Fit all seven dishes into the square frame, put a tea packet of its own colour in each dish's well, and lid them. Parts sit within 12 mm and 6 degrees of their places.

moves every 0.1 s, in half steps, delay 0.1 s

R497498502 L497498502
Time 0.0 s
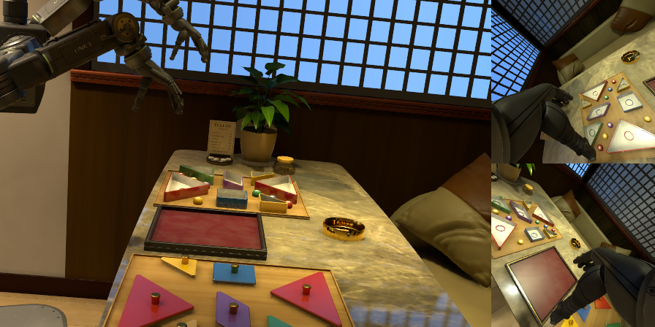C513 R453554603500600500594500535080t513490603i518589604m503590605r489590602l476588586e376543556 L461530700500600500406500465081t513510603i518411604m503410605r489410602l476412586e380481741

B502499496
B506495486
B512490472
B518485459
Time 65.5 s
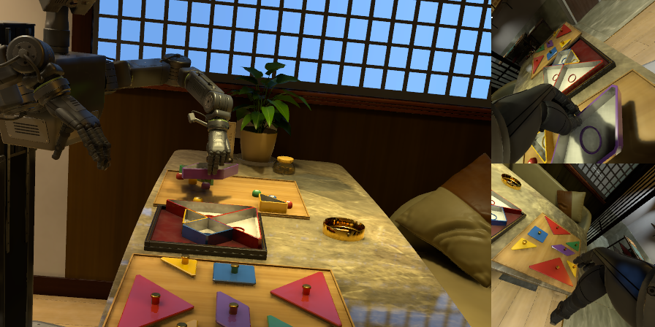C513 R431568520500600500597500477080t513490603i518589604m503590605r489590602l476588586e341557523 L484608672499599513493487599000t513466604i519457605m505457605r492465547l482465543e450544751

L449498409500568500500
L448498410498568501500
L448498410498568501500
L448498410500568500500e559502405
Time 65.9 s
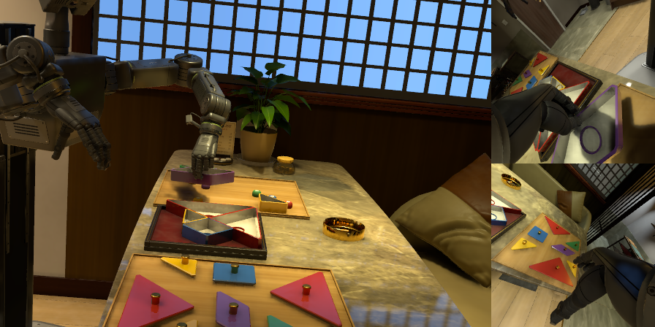C513 R431568519500600500597500477080t513490603i518589604m503590605r489590602l476588586e341558523 L476608657505599512532487594000t513466604i519457605m505457605r492465547l482465543e460543738

L448498410500568500500e555500398
L448498410500568500500e550500390
L449500412500568500500e543506390
L454500420498568501500e535512392
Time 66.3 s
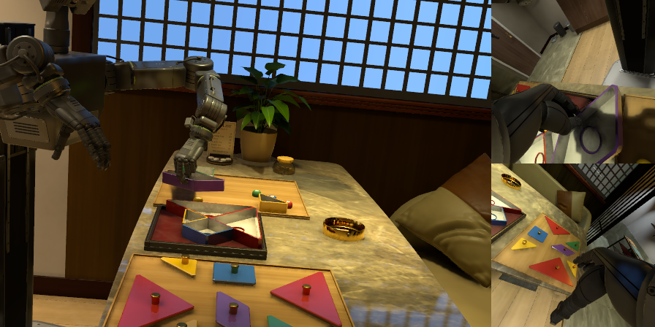C513 R431568519500600500597500477080t513490603i518589604m503590605r489590602l476588586e341558523 L467608641509599510566487574000t513466604i519457605m505457605r492465547l482465543e469543720

L458500427498568501500e527512395
L459504433498568501500
L462510437500568500500
L466514444499562498500e508514402
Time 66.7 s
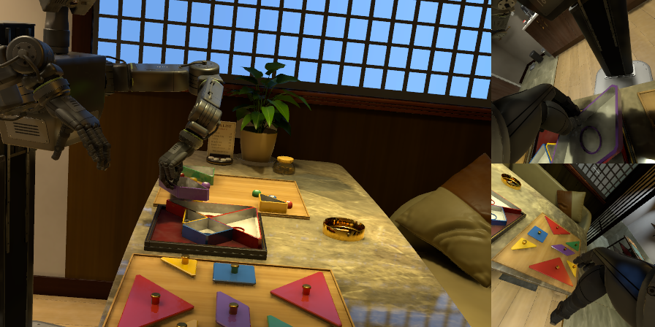C513 R431568519500600500597500477080t513490603i518589604m503590605r489590602l476588586e341557523 L461609628512599506590487542000t513466604i519457605m505457605r492465547l482465543e473546702

L472516454499554498500e502496410
L480516470499542498500e499492428
L487516482500534500500e497490448
L492512491500524500500t505463474m498519488r500499499e496488463
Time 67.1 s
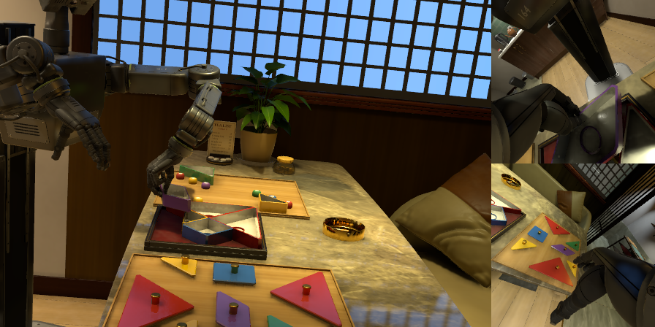C513 R431568519500600500597500477080t513490603i518589604m503590605r489590602l476588586e341557523 L456612620513599502598487512000t513466604i519457605m505457605r492465547l482465543e474546690

L496508498499516498500e497490476
Le498492489
hold
hold
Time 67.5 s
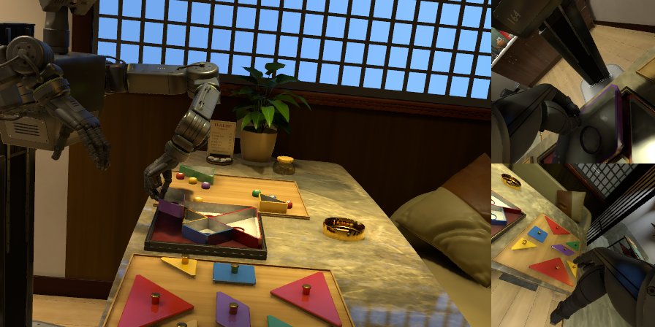C513 R431568519500600500597500477080t513490603i518589604m503590605r489590602l476588586e341557523 L456614619513599500599487503000t513466604i519457605m505457605r492464547l482465543e473544687

hold
L498498501500500500500
hold
L497502507500504507500
L497506511498506513500
L497516511498506513500
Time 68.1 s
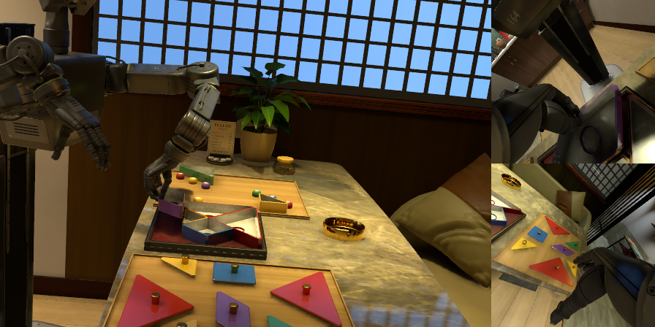C513 R431568519500600500597500477080t513490603i518589604m503590605r489590602l476588586e341557523 L456614620511599500599489502000t513466604i519457605m505457605r492464547l482465543e473546687

L497522507e501518497
L499526503e500514496
L499524503e500512496
L501518502e500510496
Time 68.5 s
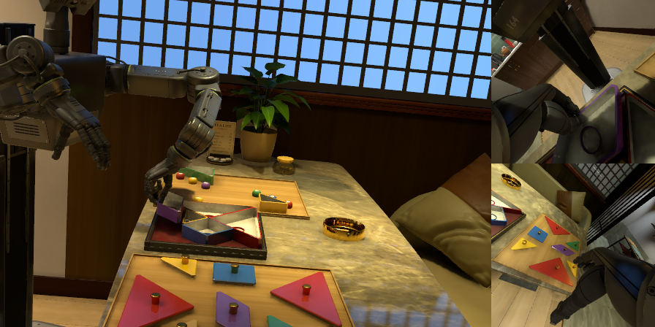C513 R431568519500600500597500477080t513490603i518589604m503590605r489590602l476588586e341558523 L455618620507600499600493500000t513466604i519457605m505457605r492464547l482465543e473549687

L504512502
L504508502
L502510503
L499514503
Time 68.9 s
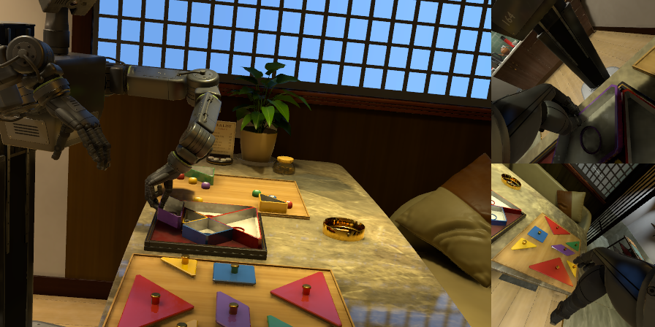C513 R431568519500600500597500477080t513490603i518589604m503590605r489590602l476588586e341558523 L456620621507600500600493500000t513466604i519457605m505457605r492464547l482465543e473550687

L499516503
L498516501
L498514501
hold
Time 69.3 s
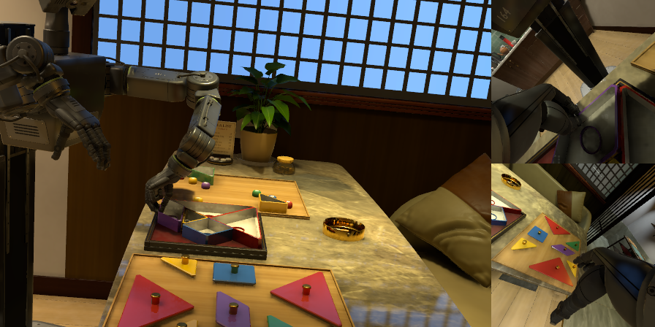C513 R431568519500600500597500477080t513490603i518589604m503590605r489590602l476588586e341558523 L456623621507600500600493500000t513466604i519457605m505457605r492464547l482465543e473552686

hold
hold
Lt503470483i496517491m498514491
Lt501489496i499506498m500505498
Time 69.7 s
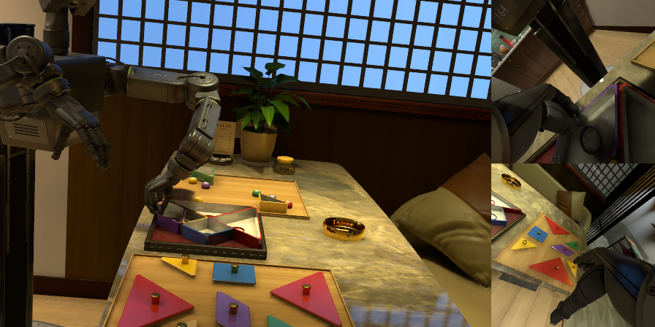C513 R431568519500600500597500477080t513490603i518589604m503590605r489590602l476588586e341558523 L456624620507600500600493500000t513466604i519457605m505457605r492464547l482465543e473552686

Lt500501500i500499500m500499500
Lt500501500i500499500
Lt500501500i500498500m499498500
Lt500501500i500498500m500498500
